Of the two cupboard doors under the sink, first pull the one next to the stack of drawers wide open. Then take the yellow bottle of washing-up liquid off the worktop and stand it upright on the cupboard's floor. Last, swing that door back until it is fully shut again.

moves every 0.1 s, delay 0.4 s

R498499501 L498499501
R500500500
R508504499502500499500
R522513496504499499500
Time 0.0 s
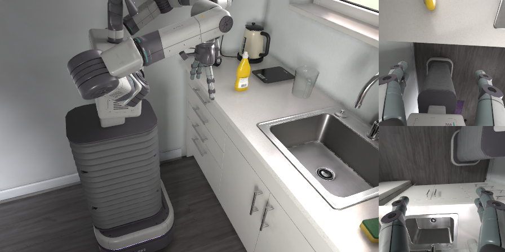C537 R514621470500600500465500594126t500425646i512574647m488574647e440584415 L529640578500600500535500406126t500575645i512426647m488426647e467595647

R537525493506498498500 L499498500
R550538489507498498500
R557551487508498497500
R561567485508498497500e545533486
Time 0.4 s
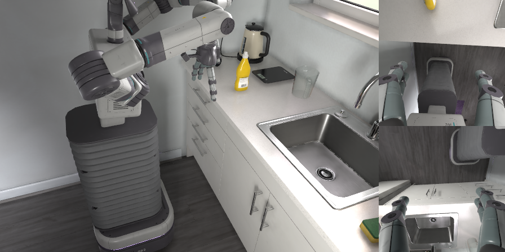C537 R518624469501600503465498594126t500425646i512574647m488574647e443586414 L529640578500600500535500406126t500575645i512426647m488426647e467595647

R558580484506498497500e545539487 L498499501
R549589484504498498500e541541490
R538593486503498498500e535541493
R526590488501498498500e530540496
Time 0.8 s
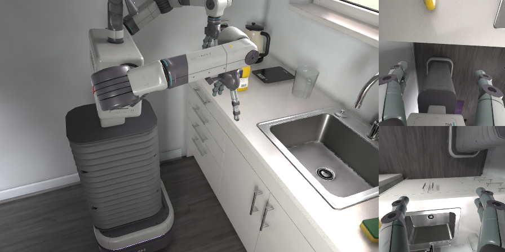C537 R542645464503599514462488592126t500425646i512574647m488574647e458595409 L529639578500600500535500406126t500575645i512426647m488426647e467595647

R515578490500498499500
R507561492499498499500
R502539495
R499517499499499499500
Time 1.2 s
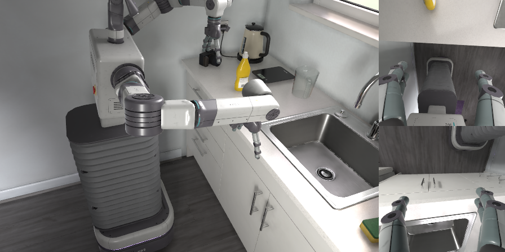C537 R559684458503598519459484590126t500425646i512574647m488574647e473612406 L530640578500600500535500406126t500575645i512426647m488426647e467595648

R499504500
R499499501
hold
hold
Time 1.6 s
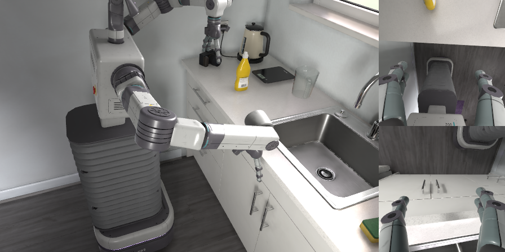C537 R561703456502598518457484589126t500425646i512574647m488574647e478619406 L529640578500600500535500406126t500575645i512426647m488426647e466595648

hold
R498497500
R497496500
R497496501
hold
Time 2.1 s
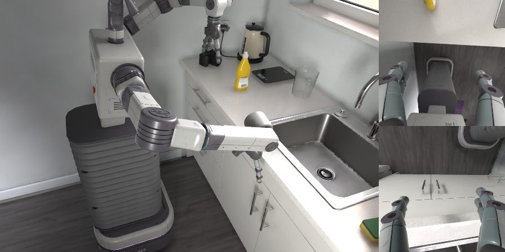C537 R562703456503598518457485589126t500425646i512574647m488574647e478620406 L529640578500600500535500406126t500575645i512426647m488426647e467595648

hold
hold
R499510503502501497500t500504500i500496500m500496500 L502495499500501498500
R500522506504501495500t500510500i500490500m500490500 L505490498501502497500
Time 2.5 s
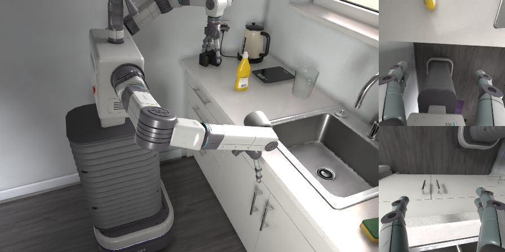C537 R561703456503598518457485589126t500425646i512574647m488574647e478619406 L529640578500600500535500406126t500575645i512426647m488426647e467595648

R500530507505501493500t500512500i500488500m500488500 L507487496501503496500
R501534507506502491500t500510500i500489500m500489500 L508486494501504496500
R501539506506503489500t500508500i500489500m500489500 L510484494502505495500
R501541506506503487500t500506500i500489500m500489500 L512481493502505493500
R499540505506503486500t500506500i500489500m500489500 L515478491502506492500
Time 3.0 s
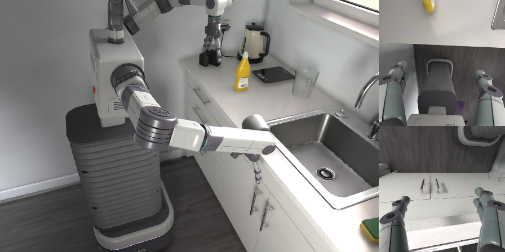C537 R562709457507597522457483589118t500432646i512567647m488567647e478620405 L531637578502600501533500406126t500575645i512426647m488426647e467594646

R498539504505504485500t500506500i500489500m500489500 L518474490502507491500
R497536503504505485500t500507500i500489500m500489500 L521469488502509490500
R497533503504504485500t500508500i500489500m500489500 L524466487502510488500
R496532503503504485500t500508500i500489500m500489500 L526464486502510487500
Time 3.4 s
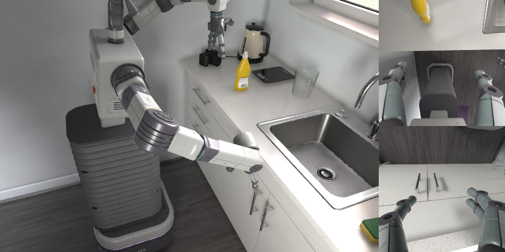C537 R563726460523593529457482589094t500442646i512553647m488553647e478623405 L537631574511599503526500404126t500575645i512426647m488426647e468591640

R496531502502505485500t500509500i500488500m500488500 L525464486502510487500
R495530502501505485500t500509500i500488500m500488500 L522469488501509488500
R495528504501505485500t500509499i500488499m500488499 L519473490501508490500
R495528504501505485500t500510499i500494499m500494499 L516476492500507491500
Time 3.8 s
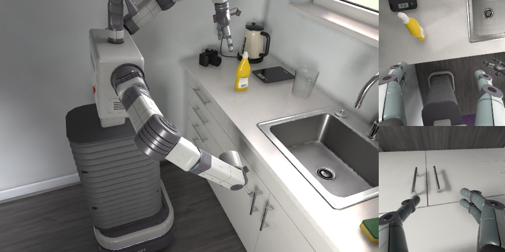C537 R563742461544584533459485590073t500450646i512540647m488540647e479629405 L547618569526597503513500401126t500575645i512426647m488426647e469586631

R497527504500506485500t500512500i500495500m500495500 L514480493500505492500
R499527504499505486500t500512500i500497500m500497500e507536508 L512482495500504493500
R501523504499504489500t500502500i500498500m500498500e508533510 L509485495500504495500
R506518505499503492500t500511497i500490497m500490497 L507487496500504495500
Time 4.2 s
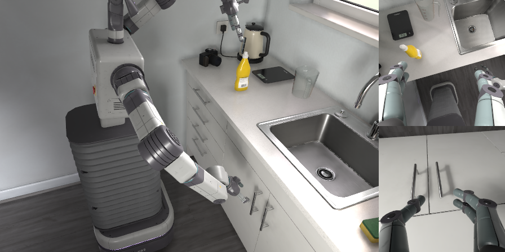C537 R562754463562572531463492593049t500461646i512527647m488527647e481640406 L557605564540592501500501400126t500575645i512426647m488426647e469583624

R506515505499503495500t500504500i500499500m500499500 L506489497500503496500
R505507503t500509498i500495499m500495499 L502493499
Rt500499501i500504501m500504501
Rt500499501i500503501m500503501 L498499501500500499500
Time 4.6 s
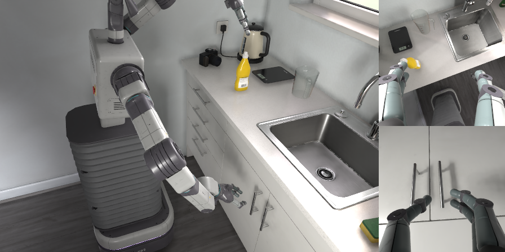C537 R563765464576560526469498595035t500471646i512523646m488523646e484654409 L563599561548588498494501400126t500575645i512426647m488426647e470583620

hold
hold
hold
hold
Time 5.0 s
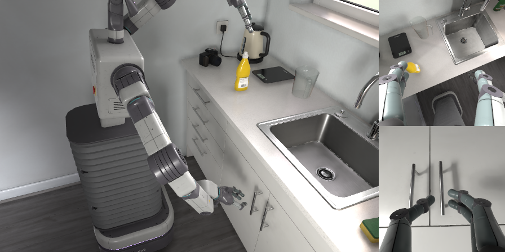C537 R565769465578557524470500596026t500478644i512520646m488520646e484657410 L565597560550587497492502400126t500575645i512426647m488426647e470582620

L497498501
L496497501
hold
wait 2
R511505504
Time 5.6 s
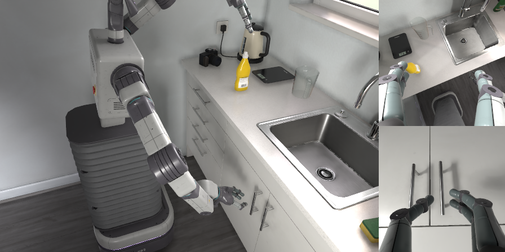C537 R565769465578558524470500596030t500476646i512522647m488522647e484657410 L565597560550586498492502400126t500575645i512426647m488426647e469582620

R522512508
R527515510
R526516508
R522514507
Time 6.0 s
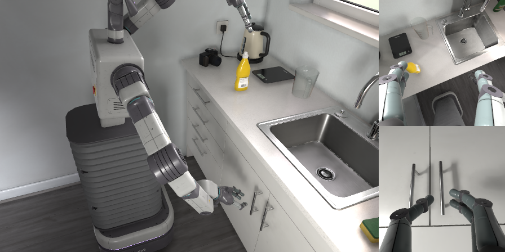C537 R565769465578558524470500596030t500476646i512522647m488522647e485658411 L564596560551586497492502400126t500575645i512426647m488426647e469582620

R519511507t500503500i500497500m500497500
R515509506t500504499i500497499m500497499
R513508505t500512496i500491497m500491497
R507504502t500503499i500498499m500498499
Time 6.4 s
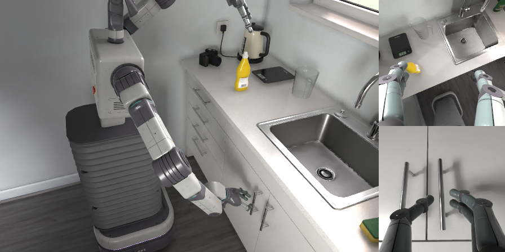C537 R577776468578557524470500596030t500476646i512522647m488522647e489668417 L564597560550586497492502400126t500575645i512426647m488426647e469582620

Rt500508497i500493498m500493498
Rt500496502i500502502m500502502
Rt500502500i500499500m500499500
Rt500497503i500502502m500502502
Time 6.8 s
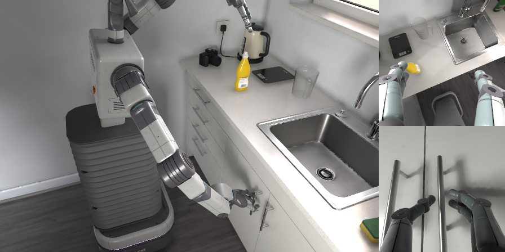C537 R583781471578557524470500595017t500483644i512517645m488517645e491673421 L564596560551586497492502400126t500575645i512426647m488426647e469582620

Rt500502502i500497501m500497501
Rt500502501
Rt500505500i500496500m500496500
Rt500505500i500495500m500495500
Rt500505500i500495500m500495500
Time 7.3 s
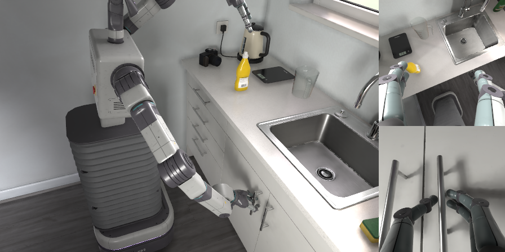C537 R583781470578557524470500596016t500483645i512517646m488517646e491673421 L564596560551586497492502400126t500575645i512426647m488426647e469582620

Rt500505500i500495500m500495500
Rt500505500i500495500m500495500
Rt500505500i500495500m500495500
R498498501t500505497i500496498m500496498
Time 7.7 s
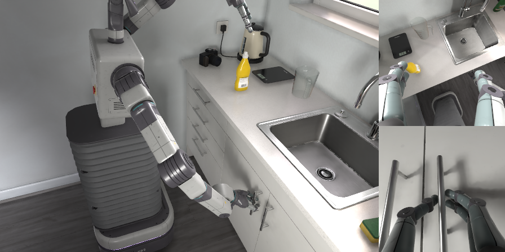C537 R583781470578558524470500596007t500488646i512512647m488512647e491673421 L564597560550586497492502400126t500575645i512426647m488426647e469582620

R492498499t500516492i500487494m500487494
R484498497500501499500t500524485i500480490m500480490
R478498496t500523486i500481490
R473498496500501500500t500524484i500479489m500482490
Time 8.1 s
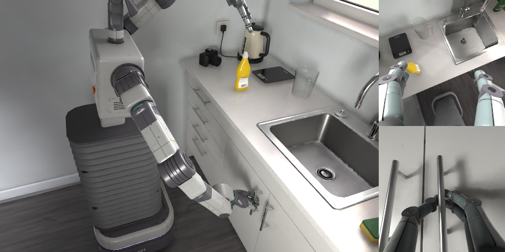C537 R583781470578558524470500596000t500494646i512506647m488506647e491673421 L564597560550586497492502400126t500575645i512426647m488426647e469582620

R467498496500502500500
R462498496500502500500e493491491
R458498497499503500500
R455498498500503500500
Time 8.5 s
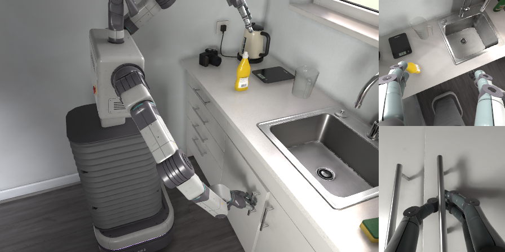C537 R578781469579557524472500596000t500498644i512504646m488501645e488671419 L565597560550586498492502400126t500575645i512426647m488426647e469582620

R450499501500504500500
R448499503500504500500
R445500506500505500500t500520488i500484491m500485492
R445499509500505499500t500522485i500482489m500483490
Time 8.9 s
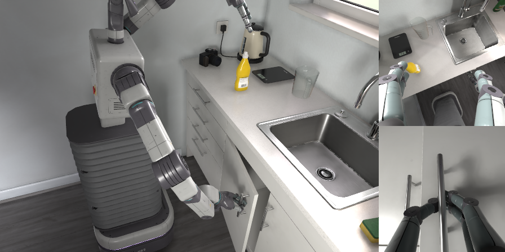C537 R563781467580557520475500597000t500499643i512502645m488501645e484667415 L564596560551586497492502400126t500575645i512426647m488426647e469582620

R447499512500505499500
R452498513500505499500
R457499514500505500500i500482490e494512504
R462499514499504500500t500517490i500486493m500487493
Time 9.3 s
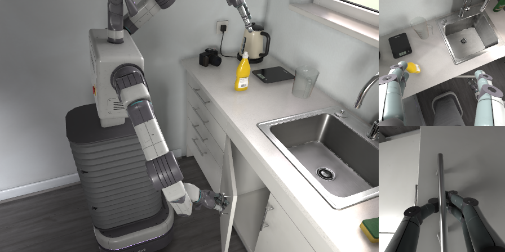C537 R541781468581557516482499598000t500499643i512502645m488501645e480667412 L564597560550586497492502400126t500575645i512426647m488426647e469582620

R469498513500504499500t500512493i500491495m500491495
R472499512500503500500t500514492i500489494m500489495
R476499512500503500500t500517489i500486492m500486493
R480499511t500520487i500483490m500484491
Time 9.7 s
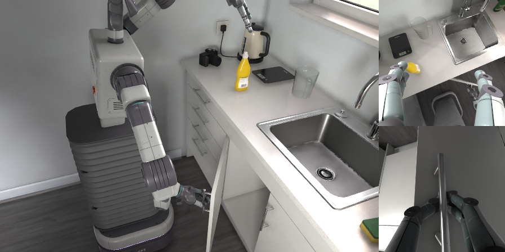C537 R521781474581557510488499599000t500500643i512501645m488501644e476672413 L564596560550586497492502400126t500575645i512426647m488426647e469582620

R483499510500502499500t500521486m500483490
R485498508500502499500t500520487m500484491
R487499508500502500500t500510493i500492495m500492495
R489498507t500490500i500509500m500509500
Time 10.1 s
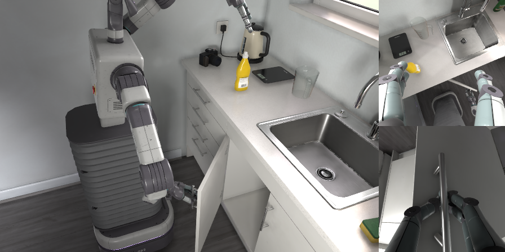C537 R511781479582557506493499600000t500500643i512502645m488502645e473677415 L564597560550586497492502400126t500575645i512426647m488426647e470582620

R493498504500501500500t500479502i500518501m500521502
Rt500477502i500520502
Rt500482502i500516502m500516502
R500499500t500489502
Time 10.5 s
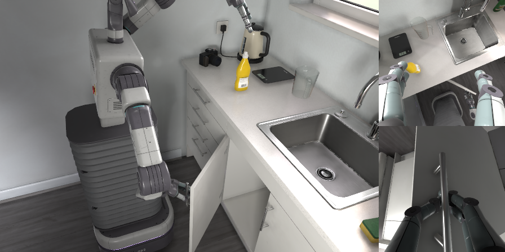C537 R505781482582557504495500600000t500500643i512503645m488502645e471680416 L564597560550586497492502400126t500575645i512426647m488426647e470582620

Rt500496501
Rt500499501i500501500m500501500
R500499501t500501500
Ri500499500m500499500
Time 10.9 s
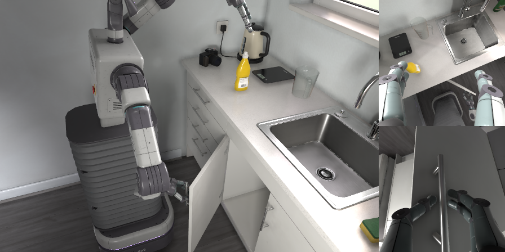C537 R504781482582557504496500600028t500477644i512522646m488522647e471680416 L564597560550586497492502400126t500575645i512426647m488426647e470582620

Rt500501500
hold
hold
R491494500t500499500i500501500m500501500
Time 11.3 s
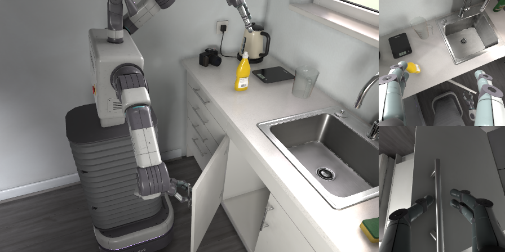C537 R504781483582557504496500600032t500475645i512524647m488524647e471681417 L564597560550586497492502400126t500575645i512426647m488426647e470582620

R483488500
R477482499500499500500
R475478498500498500500
R472473495499495500500
R473468492499491499500t500497500i500503500m500503500
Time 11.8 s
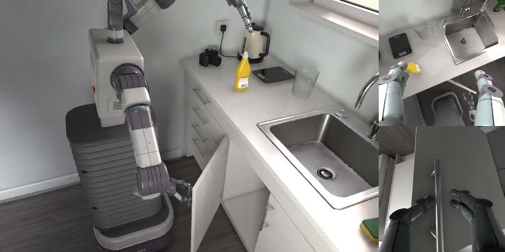C537 R501779482582557504496500600031t500475645i512523647m488523647e470680416 L564597560550586497492502400126t500575645i512426647m488426647e470582620

R475463488499487499500t500494500i500506500m500506500
R479461486499484500500
R485462485499482500500
R492467485499482500500
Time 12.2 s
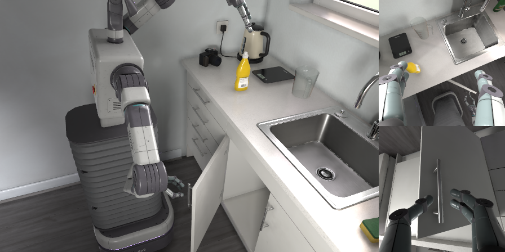C537 R490768481581557509489500599033t500474645i512524647m488524647e469672411 L564596560551586497492502400126t500575645i512426647m488426647e470582620

R499471484499481500500
R503473483499481501500
R508477484499481501500
R514482485499482502500
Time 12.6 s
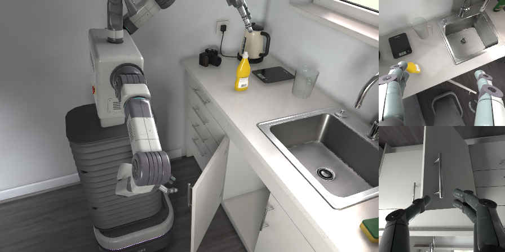C537 R484754475577558527465502594043t500469645i512529647m488529647e473652405 L564597560550586498492502400126t500575645i512426647m488426647e470582620

R523489486499482503500
R530497488499483503500
R535508496499486503500
R535517504499490503500
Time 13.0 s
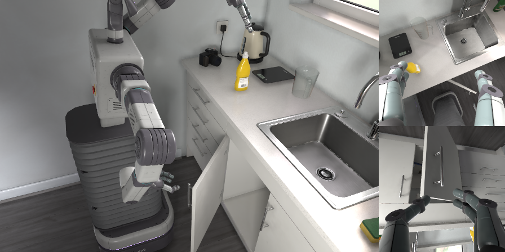C537 R487744468566560546441502581044t500469645i512530647m488530647e478628404 L564597560550586497492502400126t500575645i512426647m488426647e470582620

R529520512
R521519515t500503500i500497500m500497500
R516516516t500503500
R514514522t500513498i500492498m500491498
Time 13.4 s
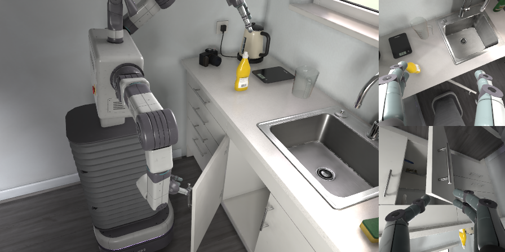C537 R501748467552563557426500567044t500469645i512530647m488530647e479621406 L564597560550586497492502400126t500575645i512426647m488426647e469582620

R505510527501500500500t500523495i500486496m500486496
R494505531502501501500t500534490i500480493m500480493
R487503535503502501500
R486501538504503500500t500525493i500488496m500488496
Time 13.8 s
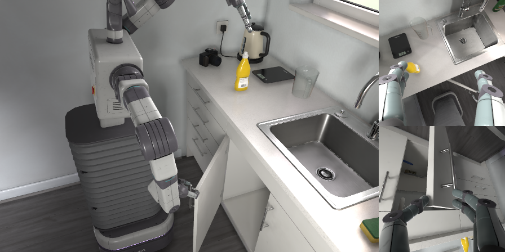C537 R506754467553564555427502569044t500465644i512526646m488526646e478628404 L563596559551586498492502400126t500575645i512426647m488426647e470582620

R486499540504504499500t500515498i500492498m500488497
R486499542503506499500t500514499m500488497
R485499544502507499500i500493498
R487499544502508499500t500512499i500494498m500489497
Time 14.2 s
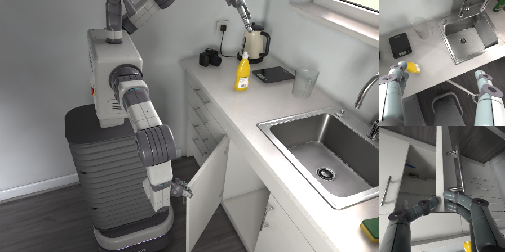C537 R498756471557565550433501574008t500487636i512510641m488514642e478633404 L564596560551586498492502400126t500575645i512426647m488426647e470582621

R490500543502507499500t500511500i500495499m500490498
R495500540502506499500t500509500i500496499m500491498
R499500538502506499500t500508501i500497499m500492498
R503500536501505499500t500507502i500498500m500494498e496533507
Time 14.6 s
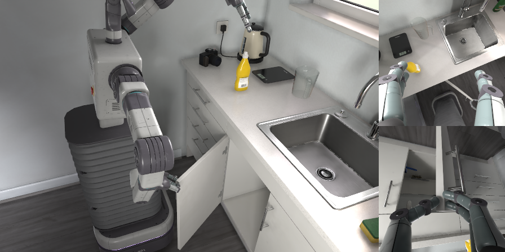C537 R486756480562565543442501582007t500488637i512510642m488514643e476644404 L563596560551586498492502400126t500575645i512426647m488426647e469582621

R506500533501504498500t500505503i500500501m500495499
R509500531502503498500t500504502m500496499
R511500529502502499500t500501501i500500499m500499500
R501499502500500500500t500501500i500499499
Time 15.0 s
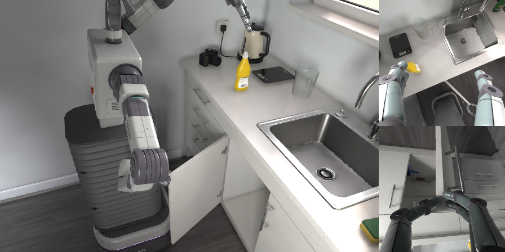C537 R477756488566566536451500587008t500487638i512509642m488514644e472656405 L563596560551586498492502400126t500575645i512426647m488426647e470582620

R504499499500499500500t500501500
hold
L499499499
L496498497
